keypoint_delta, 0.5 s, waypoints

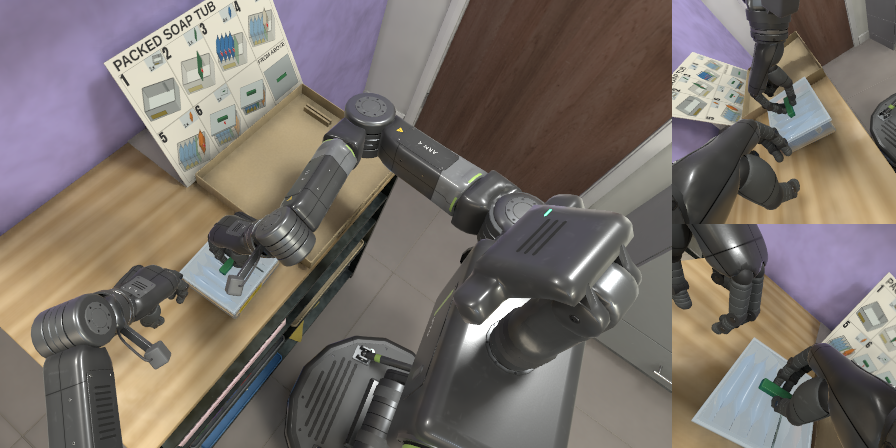R -94 813 344, -2 100 -2, -84 -1 54, 9, tips 15 34 125, 24 58 126, 6 58 125, -10 43 56, -22 42 51. L -189 787 234, 0 100 0, -43 0 -90, 31, tips 15 -24 124, 24 -70 125, 6 -70 125, -10 -40 66, -21 -39 60. Base. Camera 1733, 12 88 47, 99 -13 0

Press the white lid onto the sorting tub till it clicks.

R501498500508500494490500505t500493500i500507500m500507500r500500501l501499501 L500500500499500496503500504t500500500i500500500m500500500r500500500l500500499 B500500500
